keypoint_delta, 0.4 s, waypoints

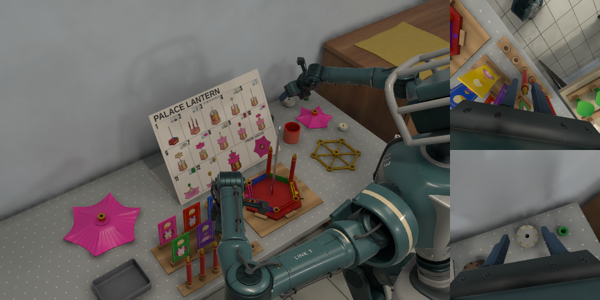R 268 1134 1532, -29 81 51, 88 1 48, 66. L 27 1061 797, 1 100 -1, -27 0 -96, 29. Base. Camera 1175, 1 68 73, 100 -2 0

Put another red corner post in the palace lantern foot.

R500500500 L499514500500501500500501500
